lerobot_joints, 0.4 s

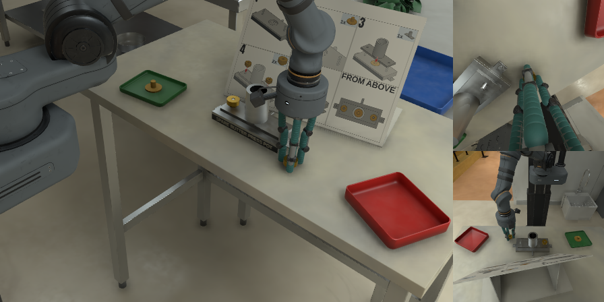R joints 6 26 54 94 -9 37 -43, 560 -227 17, 0 0 -100, 4 -100 0, 29. Torso joints 866. Base. Camera -226 -688 722, 61 50 -61, 66 -75 4
{"j1.pos": 5.7, "j2.pos": 25.8, "j3.pos": 54.2, "j4.pos": 94.3, "j5.pos": -9.5, "j6.pos": 36.8, "j7.pos": -43.0, "grip.pos": 23, "t1.pos": 866.1, "forward.pos": 0.0, "left.pos": 0.0, "turn_left.pos": 0.0}

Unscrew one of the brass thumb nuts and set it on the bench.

{"j1.pos": 5.8, "j2.pos": 25.8, "j3.pos": 54.3, "j4.pos": 94.4, "j5.pos": -9.3, "j6.pos": 36.6, "j7.pos": -43.0, "grip.pos": 33, "t1.pos": 865.9, "forward.pos": 0.0, "left.pos": 0.0, "turn_left.pos": 0.0}
